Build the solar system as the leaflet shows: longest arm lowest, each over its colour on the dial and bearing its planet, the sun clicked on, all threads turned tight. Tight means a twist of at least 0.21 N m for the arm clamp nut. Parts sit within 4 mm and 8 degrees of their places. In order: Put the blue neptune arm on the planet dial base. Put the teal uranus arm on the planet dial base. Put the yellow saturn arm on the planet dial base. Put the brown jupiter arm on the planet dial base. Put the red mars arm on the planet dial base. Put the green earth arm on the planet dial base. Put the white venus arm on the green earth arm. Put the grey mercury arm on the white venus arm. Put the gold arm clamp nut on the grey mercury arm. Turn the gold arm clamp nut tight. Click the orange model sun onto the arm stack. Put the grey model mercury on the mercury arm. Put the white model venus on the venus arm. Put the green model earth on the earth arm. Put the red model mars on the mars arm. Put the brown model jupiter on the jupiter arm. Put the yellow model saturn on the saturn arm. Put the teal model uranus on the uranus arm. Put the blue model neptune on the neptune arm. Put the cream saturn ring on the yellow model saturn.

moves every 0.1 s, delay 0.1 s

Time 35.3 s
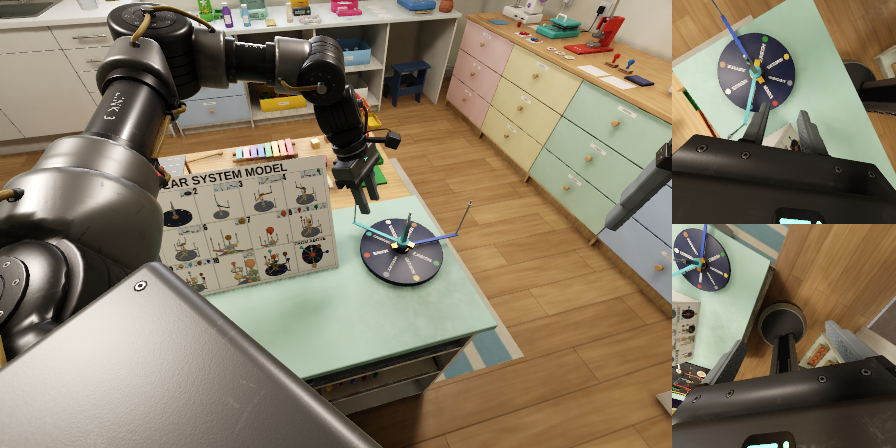C548 R582556292500600500581500442110e591469226 L517617368533593484454501411039e438538365 E536548

L431505481504477512500
L433510482502472513500
L435517483501469513500
L436524483500468513500
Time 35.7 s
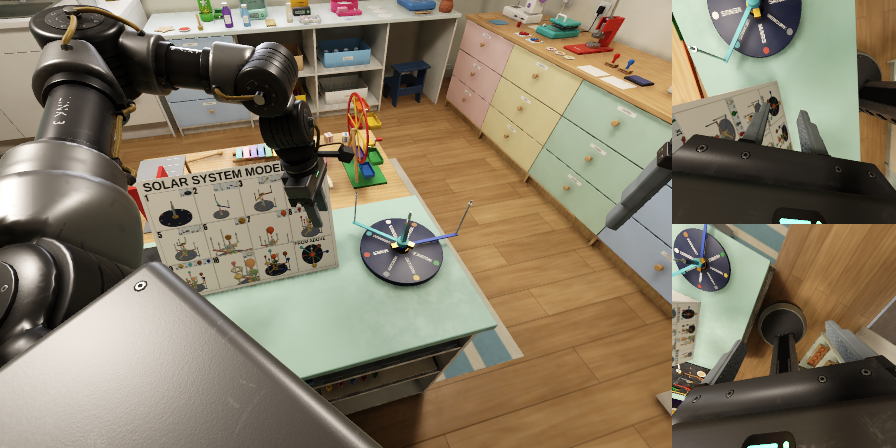C548 R582556292500600500581500442110e591469226 L489619360520598497486500401039e418538360 E536548

L436530483499469512500e470513488
Re498498500 L438531484498470510500
L438529483498469508500
L437524482498469506500
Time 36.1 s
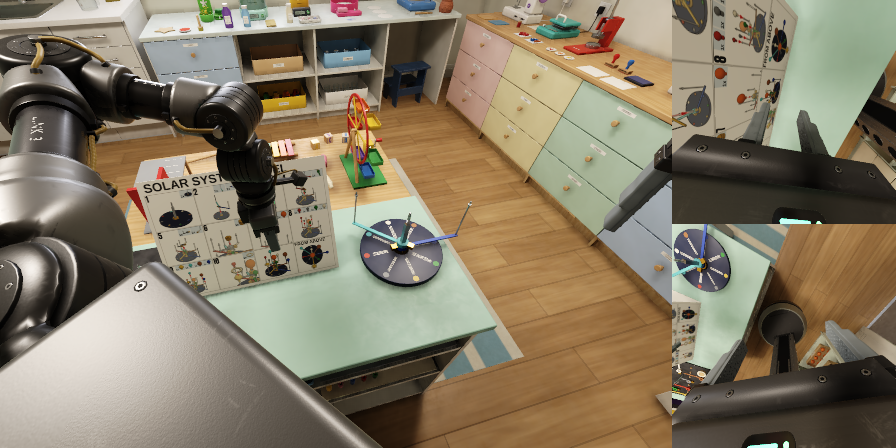C548 R582557292500600500581500442110e591469226 L463632354505600501530500405039e404544355 E536548

L435518482498470504500
L435512483499472502500
L435507482500474501500
L436503482501476499500e445517428
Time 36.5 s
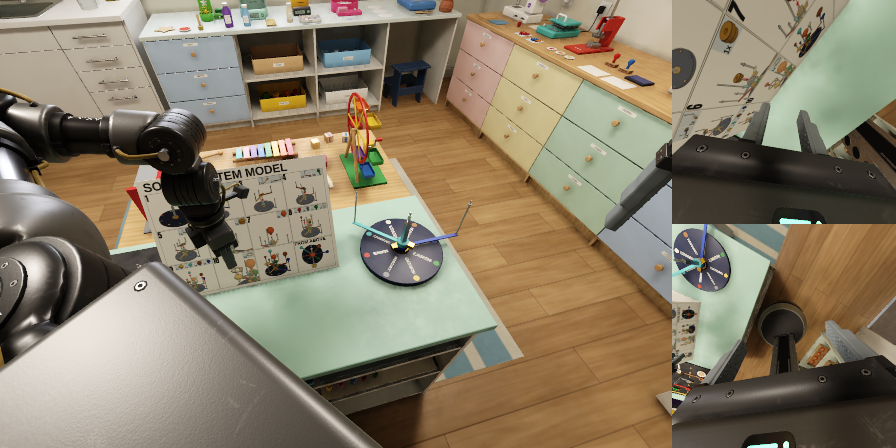C548 R582557292500600500581500442110e591469226 L437638346501600500567500426039e383553338 E536548

L434502483503476498500e450505419
L434500484505477498500e459488417
Re501500500 L434499484506478497500e470475417
L434498485508478497500e480477417
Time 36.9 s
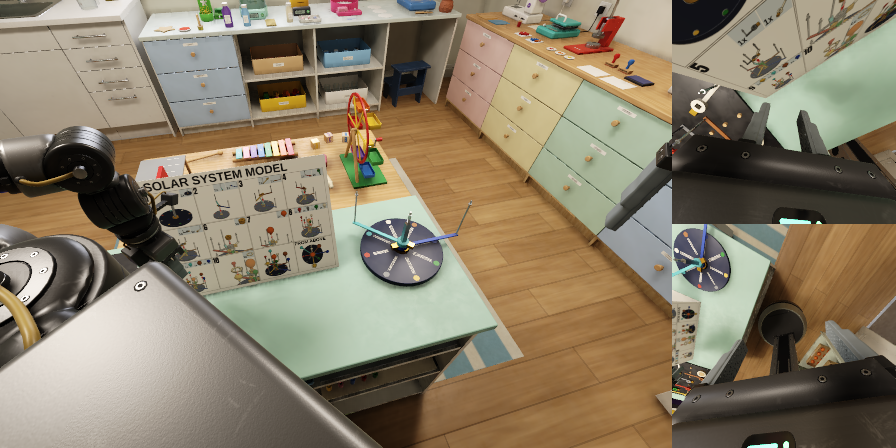C548 R582556292500600500581500442110e591469226 L410639339503600505588499452039e363555306 E536548

L432498486509478498500e487490416
L433499485509478498500e495502422
L433500485509477498500e501507429
L433501484509477499500
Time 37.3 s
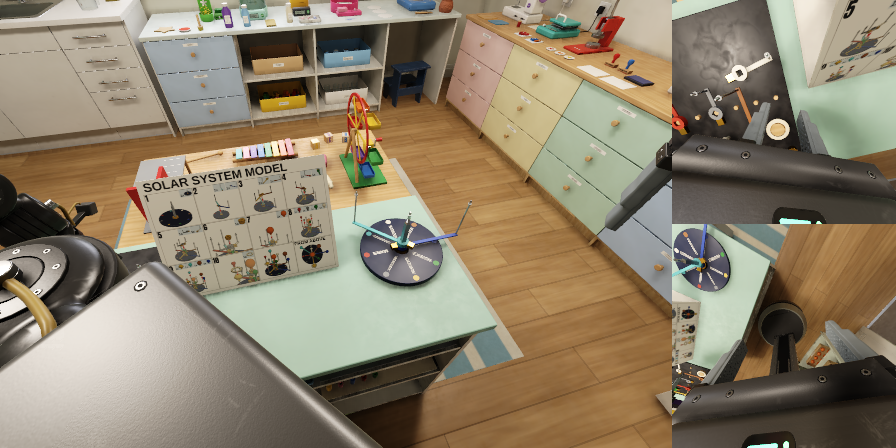C548 R582556292500600500581500442110e591469226 L382638333503598518598500482039e356550272 E536548

L433503485510478500500
L433506485510478501500
L435511485509478501500e507501471
L435515484508478502500e504484485
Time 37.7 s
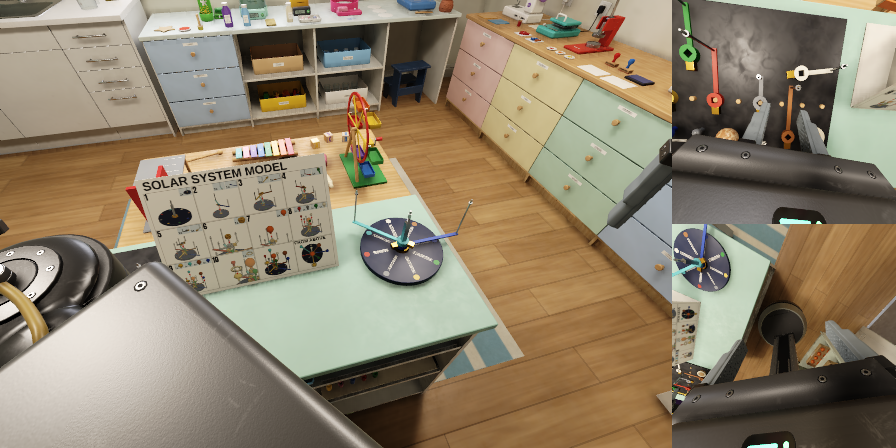C548 R582556292500600500581500442110e590469226 L354640327496595531599499514039e359553249 E536548

L433518484508478503500e502485494
Re499499500 L433519483507478504500e499493502
L434519483506478504500e497498511
Re500497500 L437518484504479503500e496507514
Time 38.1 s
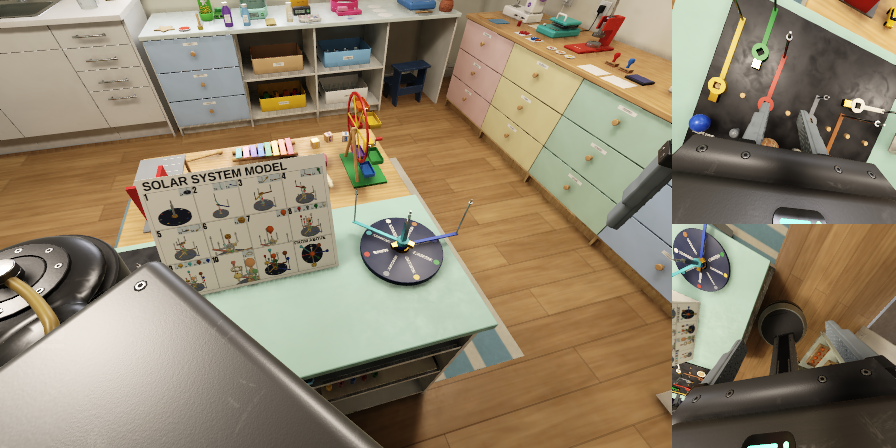C548 R582556292500600500581500442110e590469225 L326647319482591537590500544039e360549246 E536548

L440521485503480502500e496521515
L449520487502483502500e497526513
L462518490501487501500
L477515495500492500500
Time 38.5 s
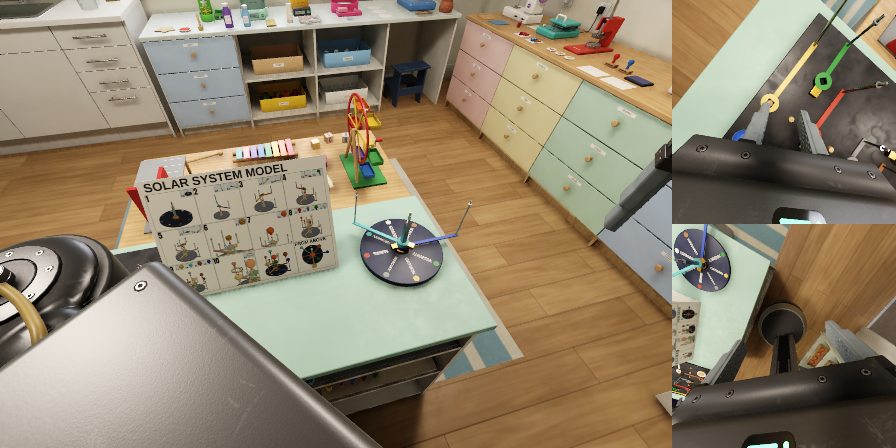C548 R582557292500600500581500442110e591469226 L303656312470589534575500566039e359556251 E536548

L489510499
L497506501499499501500
hold
hold
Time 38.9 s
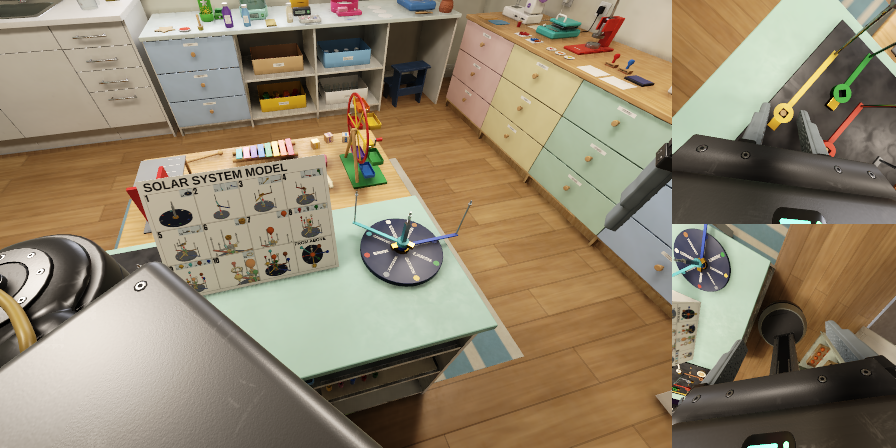C548 R582557292500600500581500442110e590469226 L298659312468589532572500570039e358561255 E536548

hold
L500500500
L500501500
L500504500
L500508501
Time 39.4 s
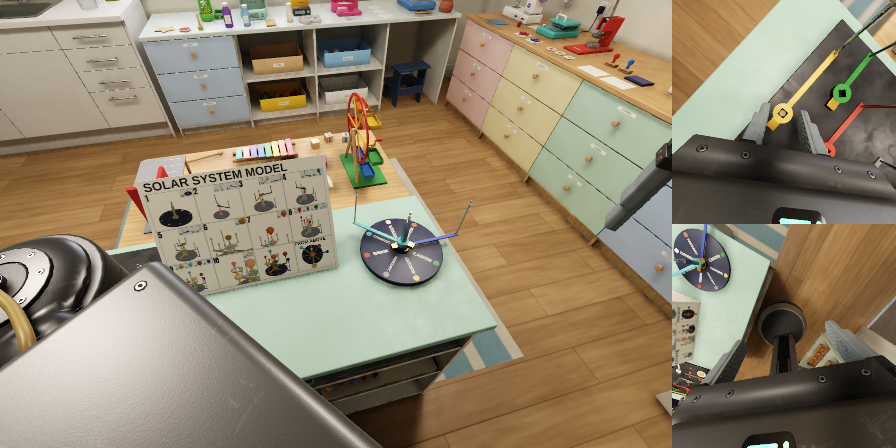C548 R582557292500600500581500442110e590469226 L298660312468589532572500570039e358561255 E536548

L500514501
L500517501
L500515500
L500510500
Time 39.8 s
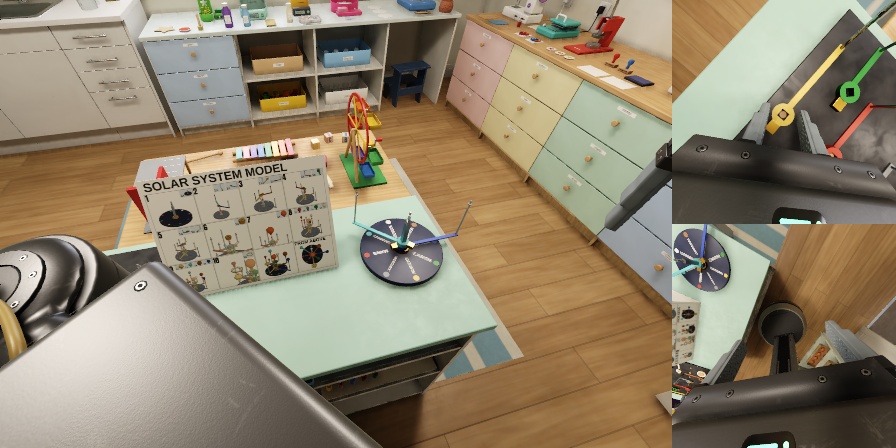C548 R582557292500600500581500442110e590469226 L298666312468589532572500570039e358565257 E536548

hold
hold
hold
L500500500500499500482
hold
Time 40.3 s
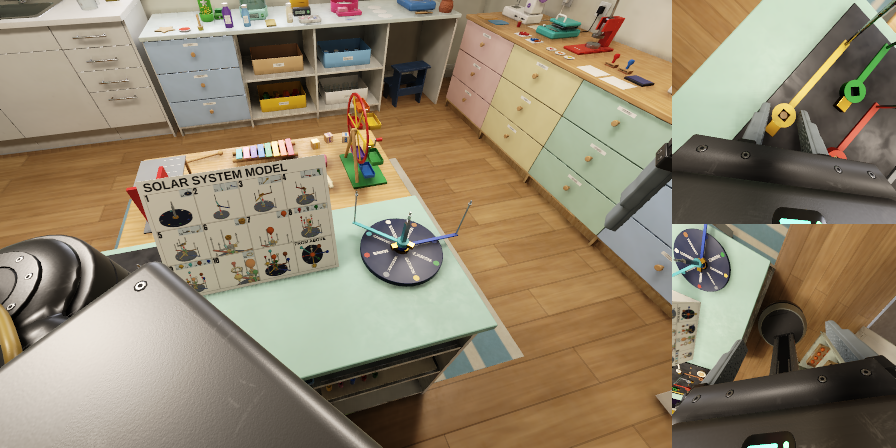C548 R582557292500600500581500442110e590469226 L298667312468589532572500570039e359567258 E536548

hold
hold
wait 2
L500497500
L500492500
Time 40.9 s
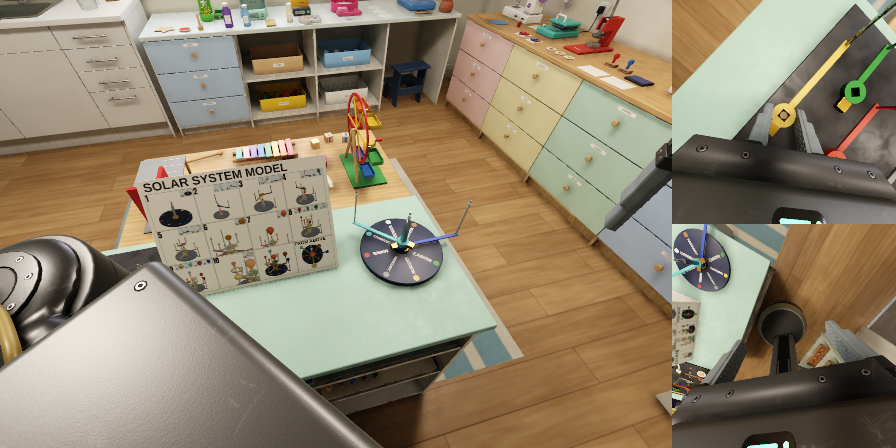C548 R582557292500600500581500442110e590469226 L298668312468589532571500570030e359567258 E536548

L502484500500501500500
L504476500500503500500
L510466502501507500500
L517458505501511499500
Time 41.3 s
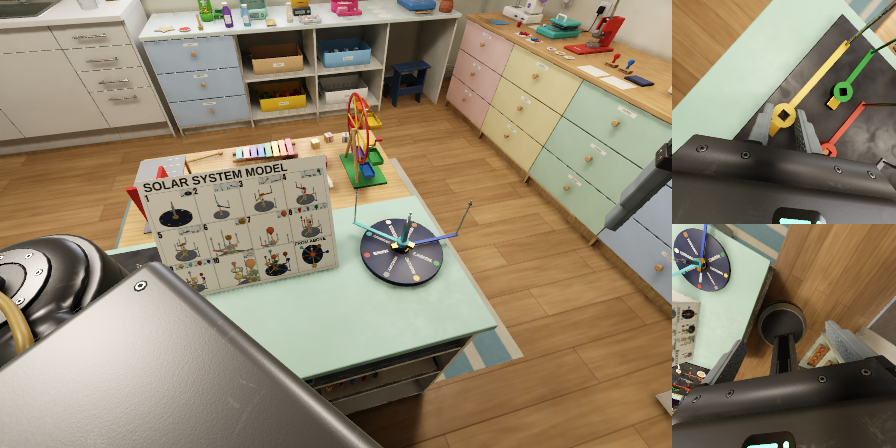C548 R582557292500600500581500442110e591469226 L299660312469589533573501568030e358562256 E536548

L526451508500518499500
L535449511500524499500e505455486
L545456513499530499500
L552467514498535499500
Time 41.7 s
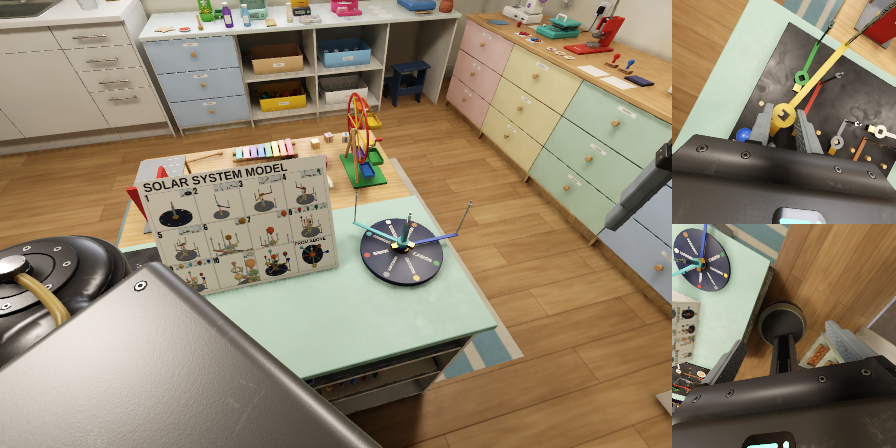C548 R582556292500600500581500442110e590469226 L311640316479589540589500546030e359544250 E536548

L560481516496541499500
L566492517494545498500
L569498517493547499500
L570500516492549501500e501475539
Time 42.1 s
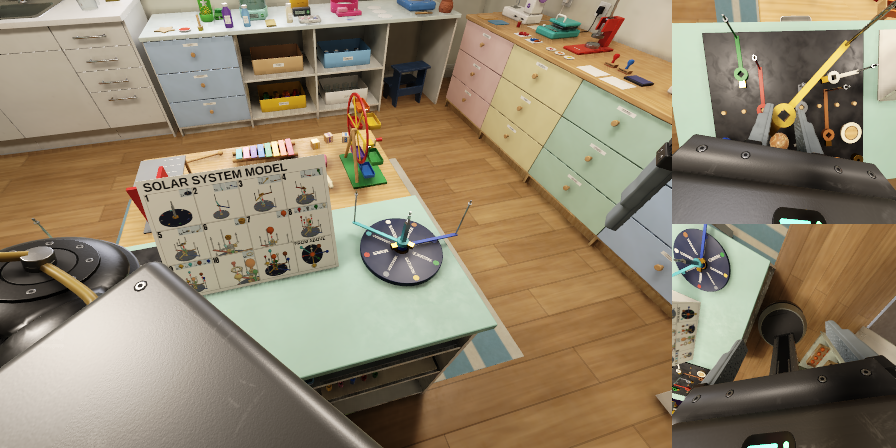C548 R582556292500600500581500442110e590469226 L335633323503592539599501489030e361529253 E536548

L571501514492549503500e502478545
L570502514492548504500e504480551
L569504514493547505500e506483555
L567505514494544506500e507491555
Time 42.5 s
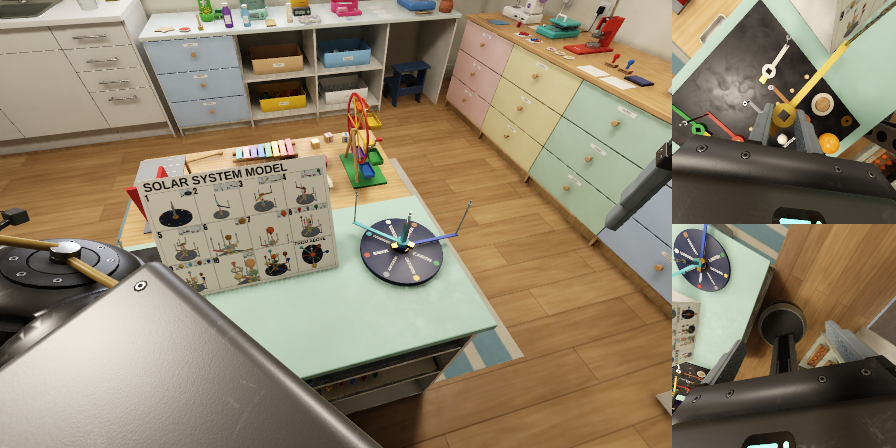C548 R582556292500600500581500442110e590469226 L364633329519596519570501429030e362520271 E536548

L566507514495538507500e507499553
L565509515496530508500e507508552
L566510516497521508500
L565510516498513508500
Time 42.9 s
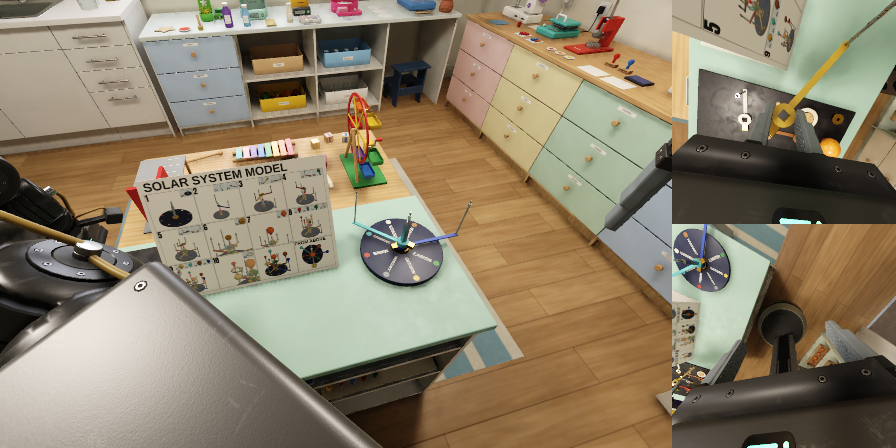C548 R582556292500600500581500442110e590469226 L391637335514599504526500403030e365518293 E536548

L565510517498506507500
L565510517498502507500
L566509517499500506500
L563508517500500504500
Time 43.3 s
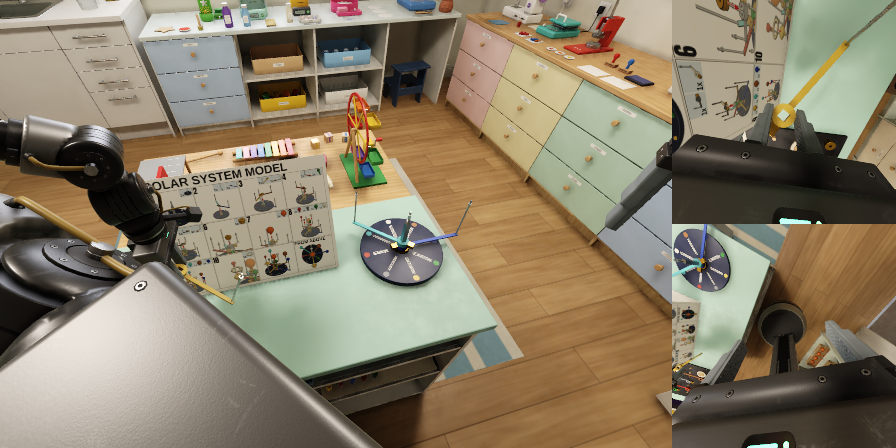C548 R582556292500600500581500442110e590469226 L418641342504600500518499402030e370533317 E536548

L546504513500501502500
L527501507
L516499503500502501500
L514499503
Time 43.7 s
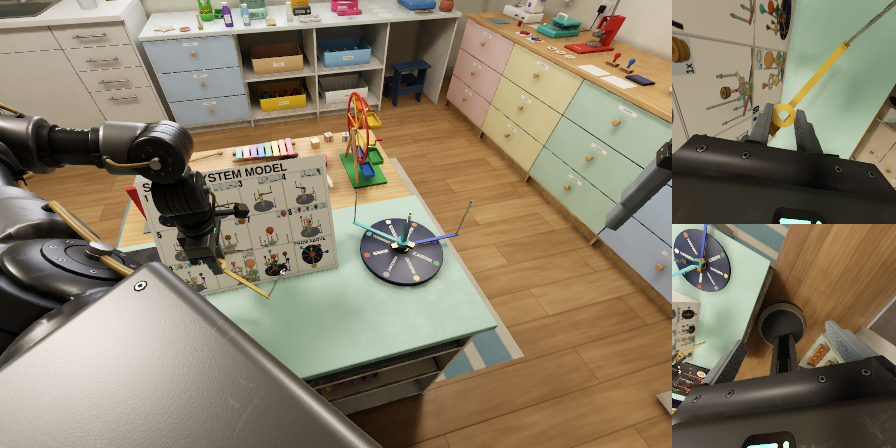C548 R582556292500600500581500442110e590469225 L435642346501600500517500401030e378554333 E536548

L515499503500502500500
L516500504e514510513
L516500504500502500500e514503514
L516499504e514500514
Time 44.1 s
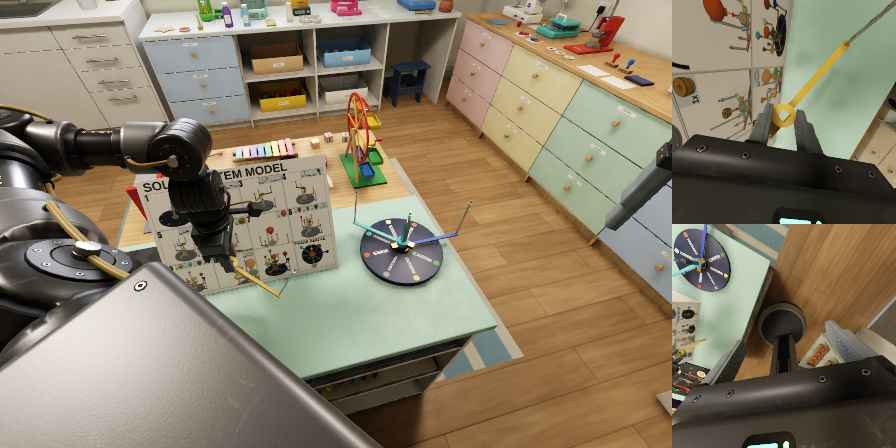C548 R582556292500600500581500442110e590469225 L442642348501600500515500401030e383560338 E536548

L519497504500503500500e519499517
L530493507500506499500e527497523
L540489511501509498500e534494527
L548485513501511496500e537491527
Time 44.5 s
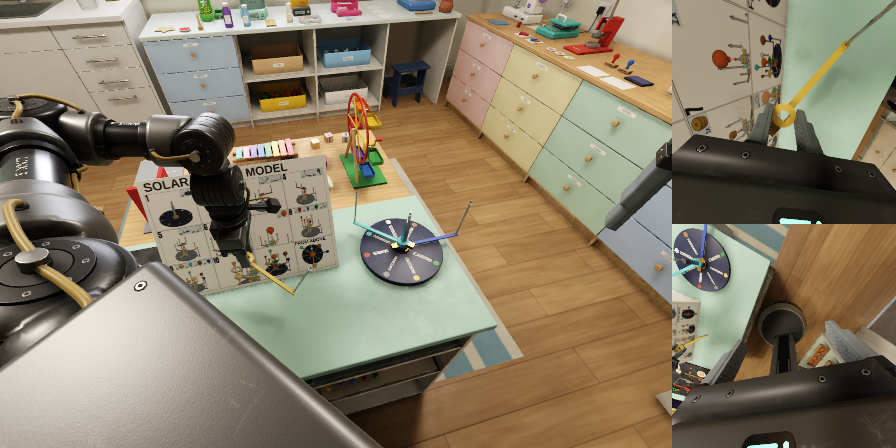C548 R582556292500600500581500442110e591469226 L452640351502600500508500400030e392560346 E536548

L556478515500513494500e538482526
L561473516499515492500e539474524
L564471516499516490500e537469520
L565475517499517488500e537476515
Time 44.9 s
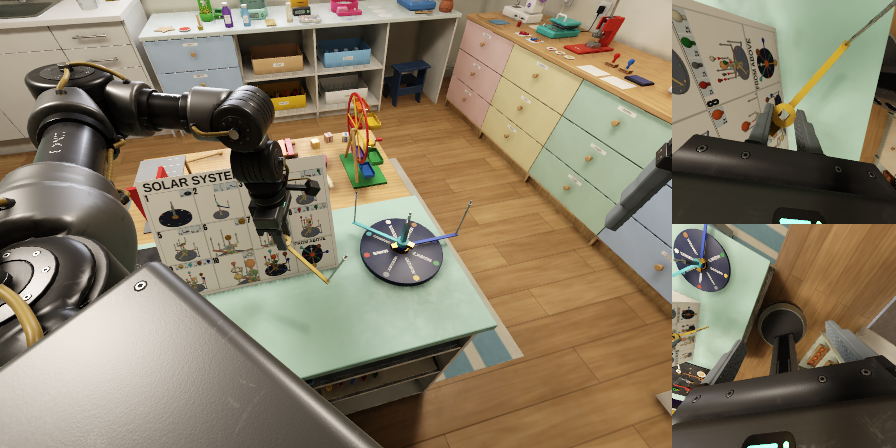C548 R582557292500600500581500442110e590469226 L475632357510599498489500401030e407553357 E536548

L565482518498517488500e535487514
L567489518496518488500e539498514
L569495519496518488500e545501513
L569499519495518488500
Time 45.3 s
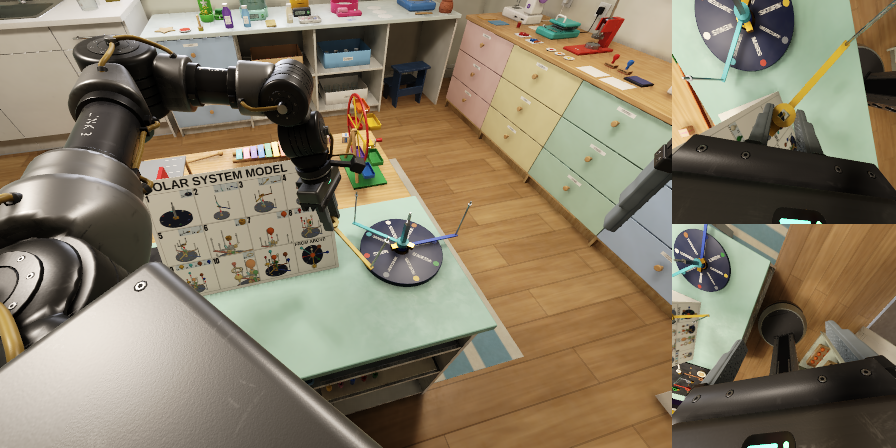C548 R582557292500600500581500442110e591469226 L502625364525596490464499407030e424546363 E536548

L569498519495518488500
L567500518495518490500
L564501518496517493500
L556503517497514495500
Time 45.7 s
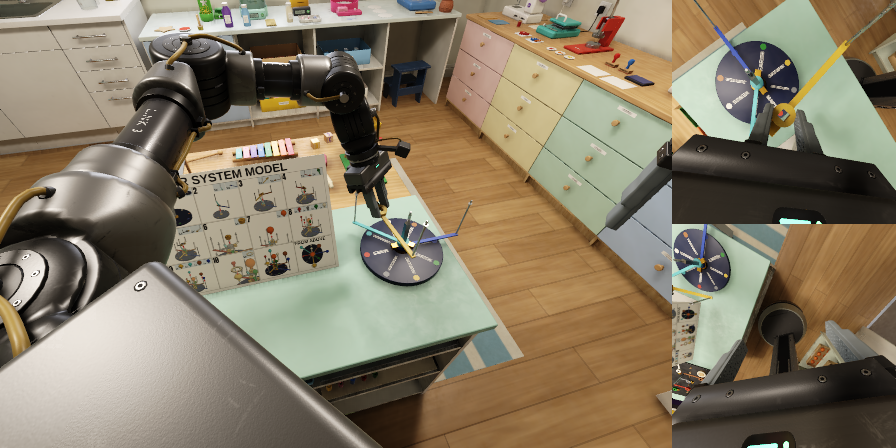C548 R582556292500600500581500442110e590469226 L530624372534591475441500419030e447547367 E536548

L545505514499511497500
L529507509500508499500
L514506504
L505505501500501500500
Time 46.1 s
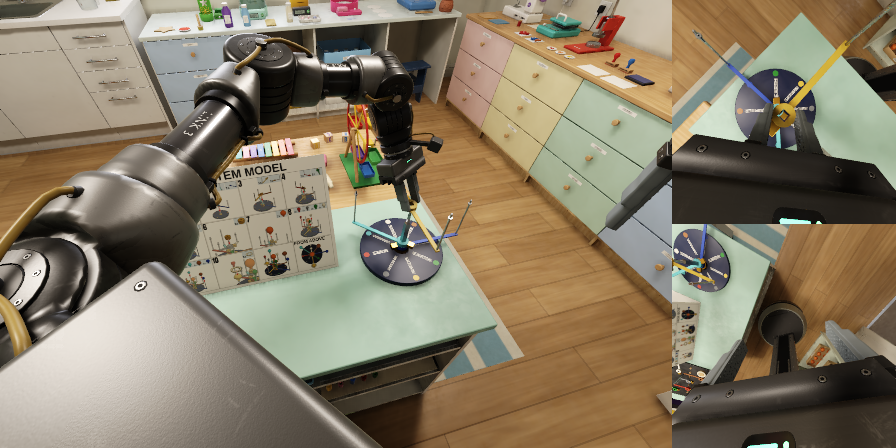C548 R582556292500600500581500442110e590469226 L546626377532589468429500429030e471548365 E536548

hold
hold
L499501500500500500500
hold
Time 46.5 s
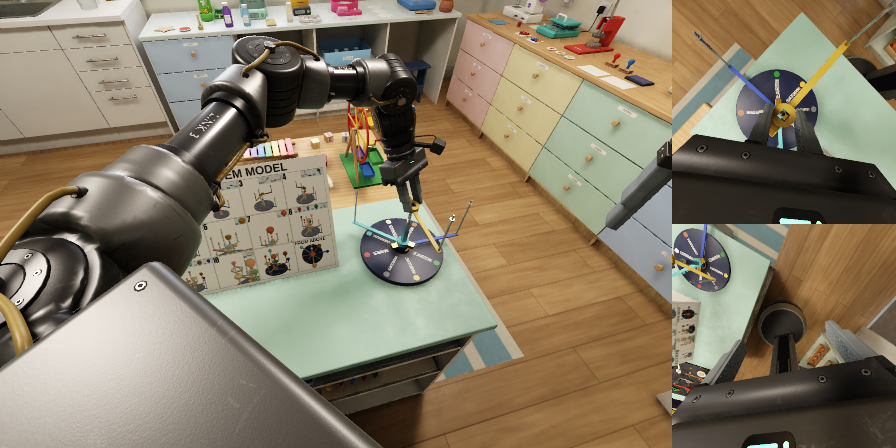C548 R582556292500600500581500442110e590469225 L547627378532589468429500429030e475548364 E536548

hold
L500501500
L500504500
L500509499
L500515499500501500500
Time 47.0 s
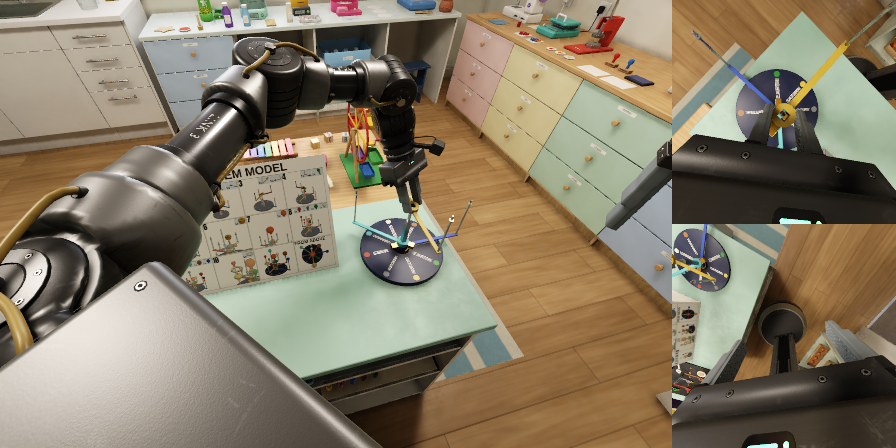C548 R582556292500600500581500442110e590469226 L547628378532589468429500429030e475549364 E536548

L500520500
L500523500
L500523499
L500521500
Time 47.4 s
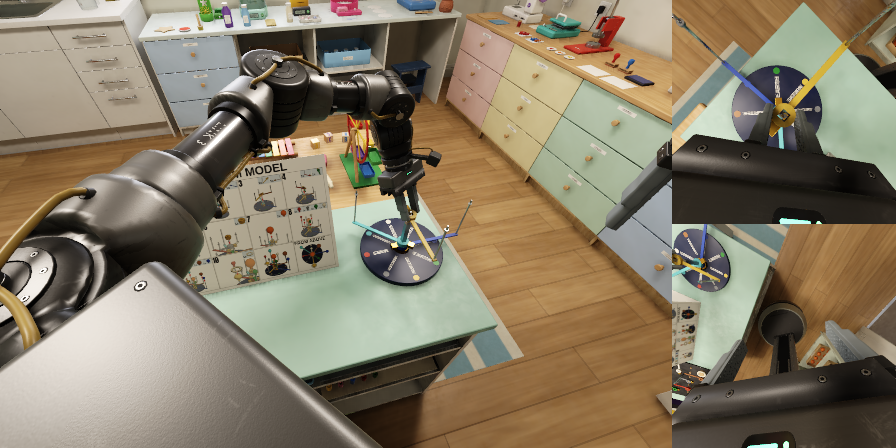C548 R582556292500600500581500442110e590469226 L547635377532589468428500430030e476554364 E536548

L500523500
L500525500
L500529500
L500530500
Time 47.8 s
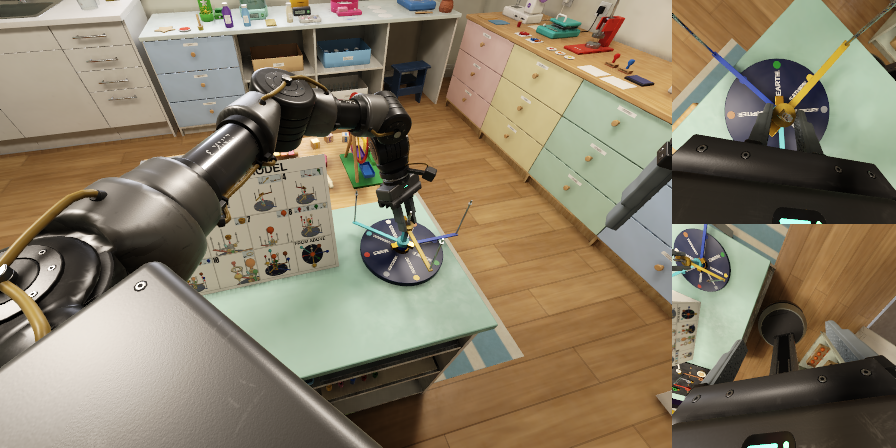C548 R582556292500600500581500442110e590469226 L547645377532589468428500430030e478560363 E536548

L500526500
L500519500
L500512500
L500507500
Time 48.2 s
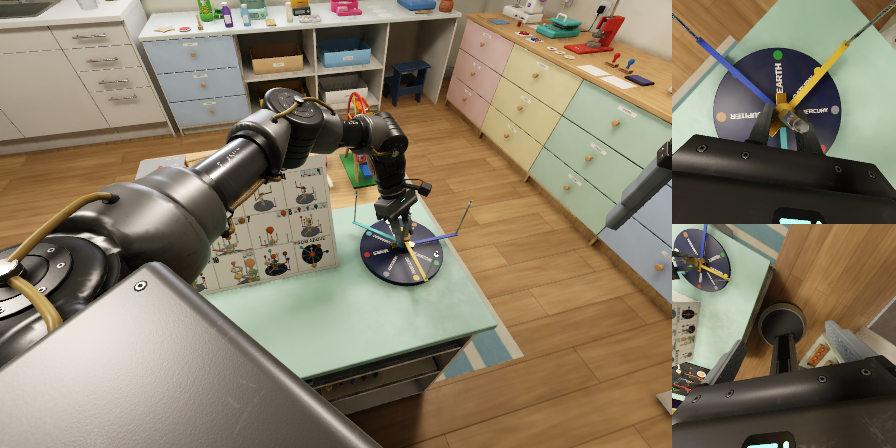C548 R582556292500600500581500442110e590469225 L547656377532589468428500430030e481566362 E536548

hold
hold
hold
L500500500
hold
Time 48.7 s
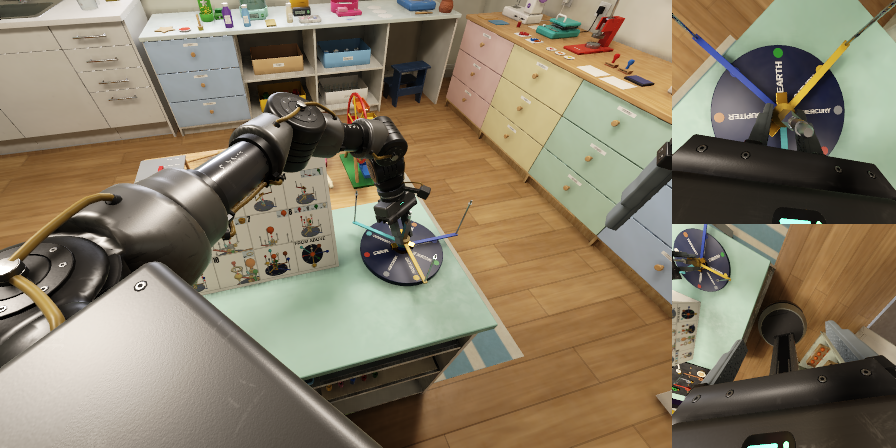C548 R582556292500600500581500442110e590469226 L547657378532589468428501430030e481567362 E536548

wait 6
L500500500500500500510
L500500500500500500509
hold
hold
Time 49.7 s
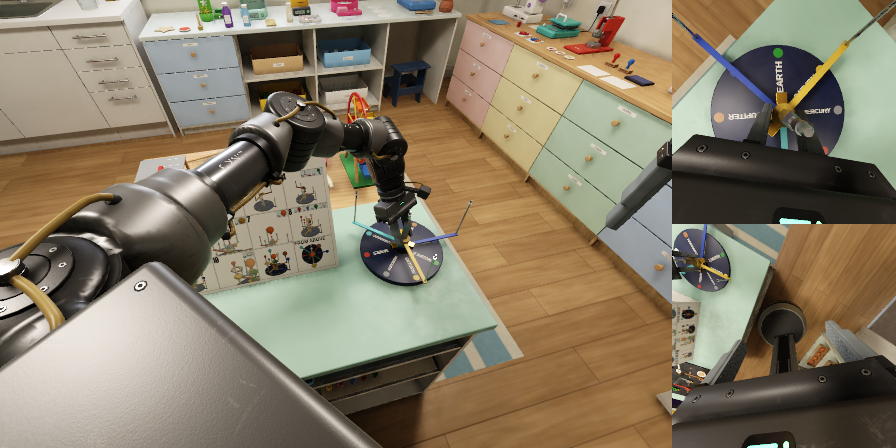C548 R582556292500600500581500442110e590469226 L547657377532589468428501430039e481567361 E536548

L500499500
L500496500
L500491500
L500478500
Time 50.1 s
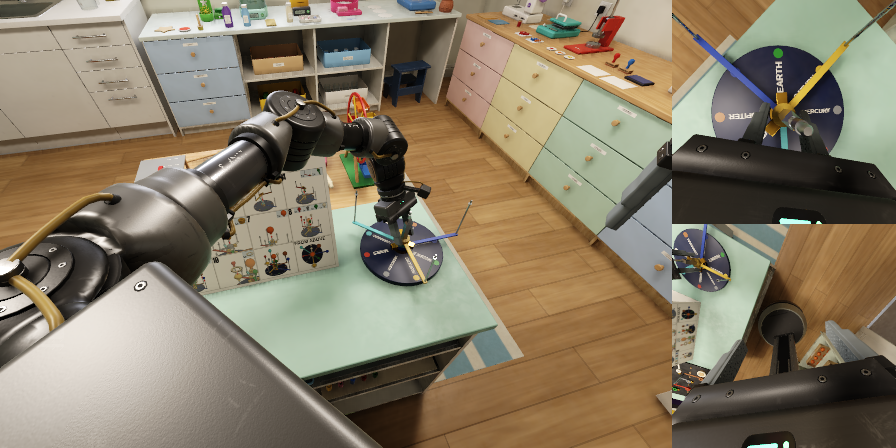C548 R582556292500600500581500442110e590469226 L547656378532589468429500430039e481567361 E536548

L500465500
L500451500
L498442499500499500500
L492441497500497500500
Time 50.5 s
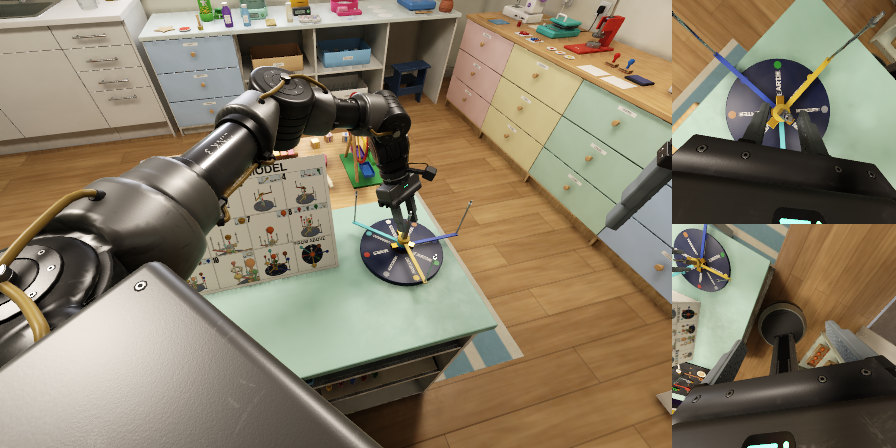C548 R582556292500600500581500442110e590469225 L547640377532589468429501430039e477558363 E536548

L483449495500495500497
L469461492500491501500
L456474489500487502497
L444486486501484503500
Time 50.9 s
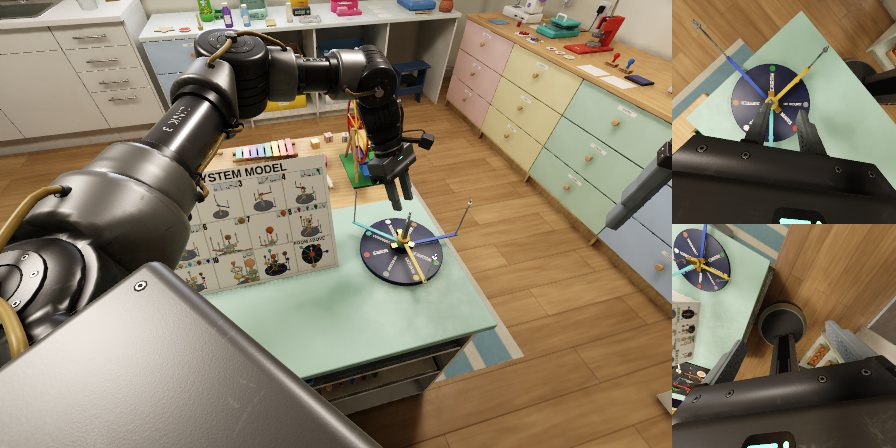C548 R582556292500600500581500442110e590469226 L538621375534590473436501423034e462546367 E536548

L437493485502481504496
L434496484502480505500
L433497483502480506500
L433500483502480507500
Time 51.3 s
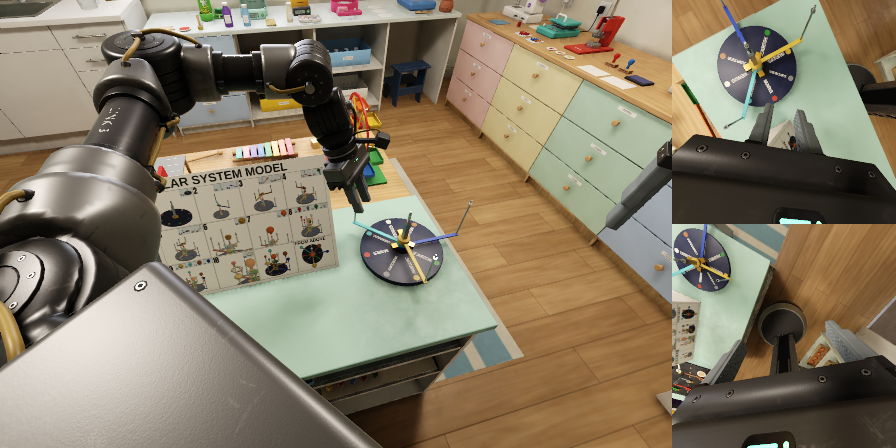C548 R582556292500600500581500442110e590469225 L512618369535592485459501409030e433546365 E536548

L435504484502481508497
L435511485501481508500
L437518485500481508500
L438526485500482507500
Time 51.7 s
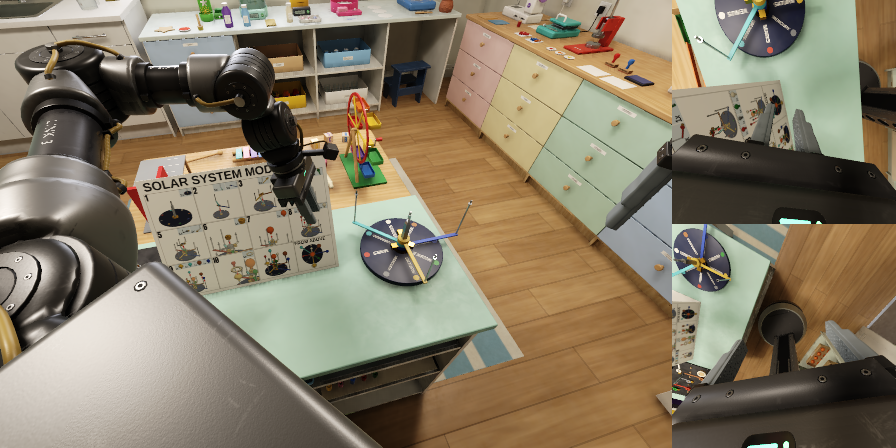C548 R582556292500600500581500442110e590469226 L485621362528596497486501401027e409547357 E536548

L440531486500482507500
L439531485499482506500
L439527485499482505500
L438520484499480503500
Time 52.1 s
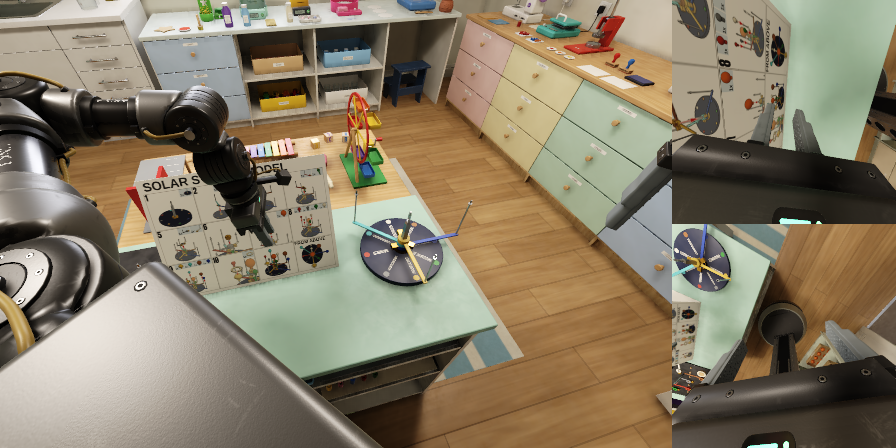C548 R582556292500600500581500442110e590469225 L460633356520598503512500401027e391552346 E536548

L437515482499477502500
L435509480500473501500e454504437
L435504478500470500500e458506430
L438502474500468500500e462499427
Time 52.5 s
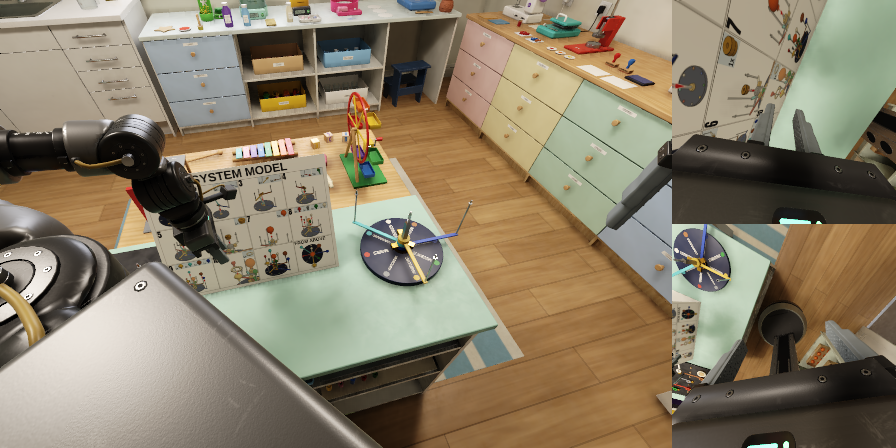C548 R582556292500600500581500442110e590469225 L434638349516598508546500411027e372554324 E536548

L439502470500467500500e471491426
L440505467500467501500e477491425
L443508466500467501500e485495426
Re500500501 L446514463500467500500e491500426
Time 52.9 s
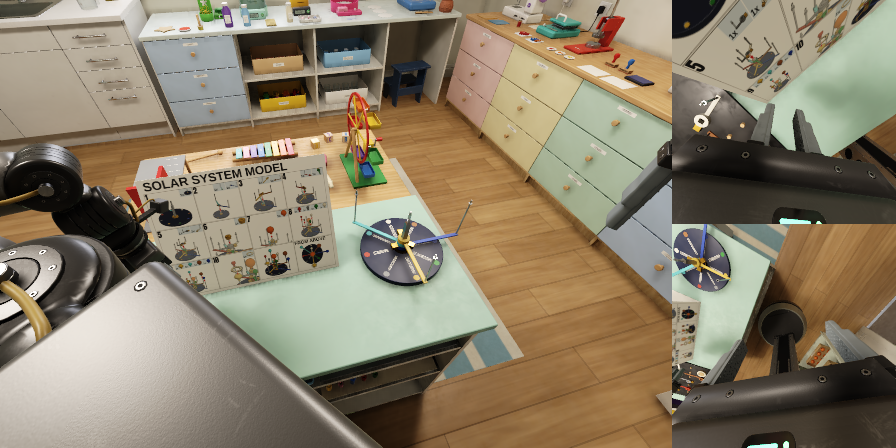C548 R582556292500600500581500442110e590469226 L408640336510598514581500442027e358553293 E536548

L447518461500467500500e497504427
L449522458500468500500e504507430
L453523457500469500500e505496441
L456524458500470500500e506480461
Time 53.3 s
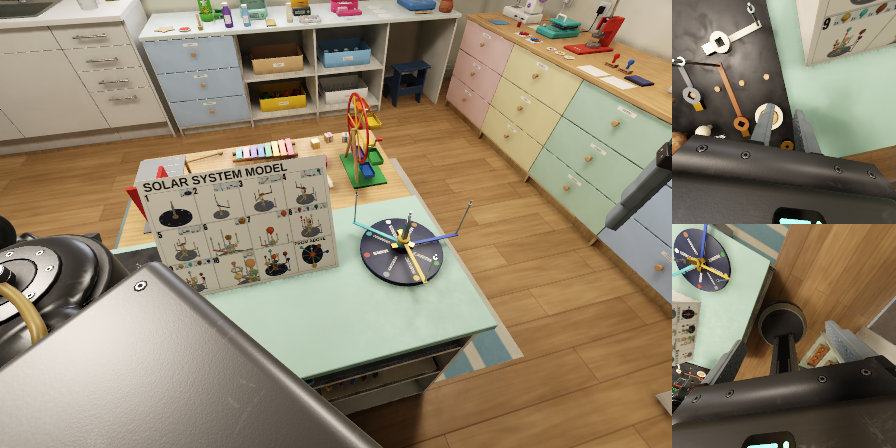C548 R582556292500600500581500442110e591469226 L387648320503598517599499485027e357554263 E536548

L460523461500473501500e505473478
L468521468500478501500e503476490
L477517477500484500500e502487497
L487512487500491500500e500493504
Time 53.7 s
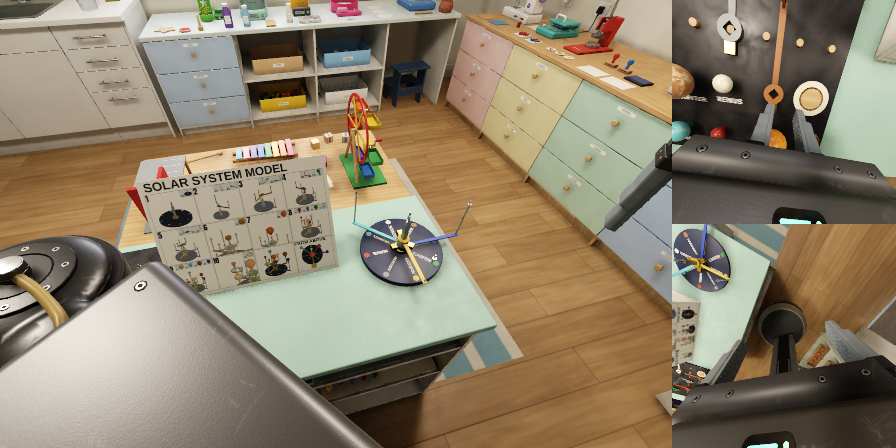C548 R582557292500600500581500442110e591469226 L372658305497598517598500521027e359546251 E536548

L495508494e499496507
L499503498
L500502500
hold
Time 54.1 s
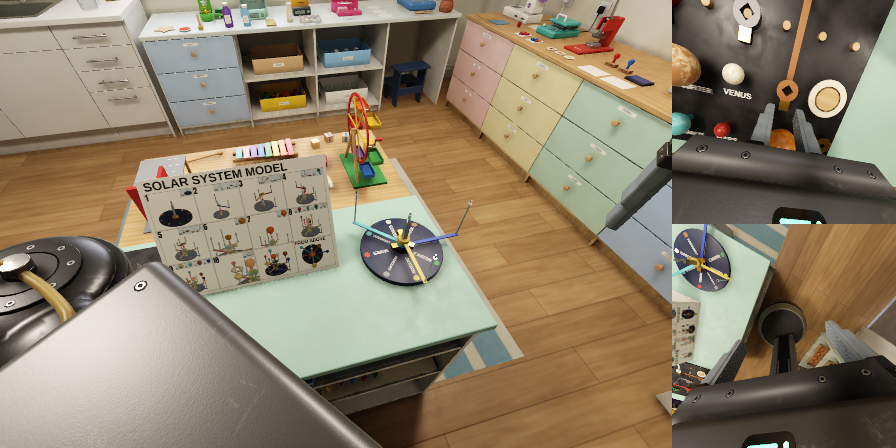C548 R582556292500600500581500442110e590469226 L369660303496598517597500526027e359543253 E536548

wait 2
L500504500
L500508500e498502508
L500513500500499500500e497503514
L500516500
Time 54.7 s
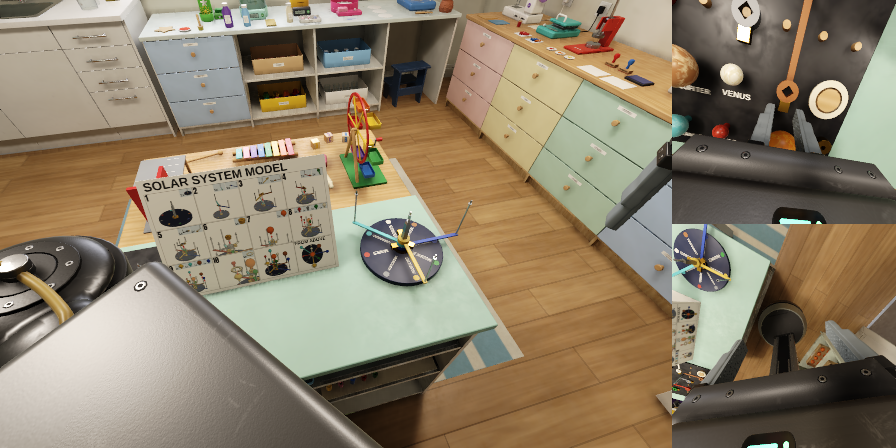C548 R582556292500600500581500442110e590469226 L369662303496598517597500526027e358545254 E536548

L500515500
L500510500
hold
hold
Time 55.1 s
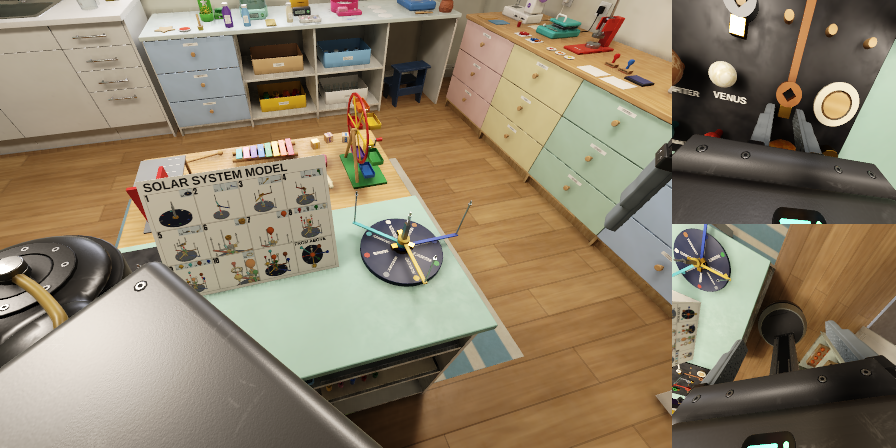C548 R582557292500600500581500442110e591469226 L369668303496598517596500527027e358548257 E536548

hold
L501500500500500500480
hold
hold
hold
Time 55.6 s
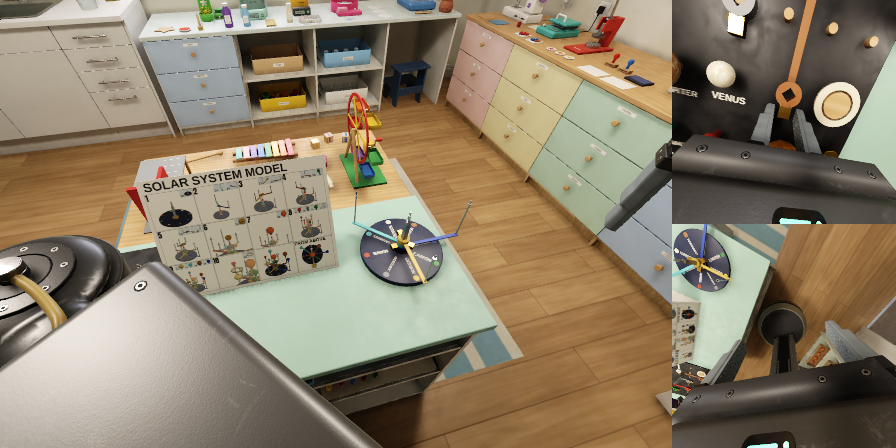C548 R582557292500600500581500442110e591469226 L370668303496598517596500527023e358549257 E536548

hold
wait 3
L500496500
L500491500500502500500
L503482502500506500500
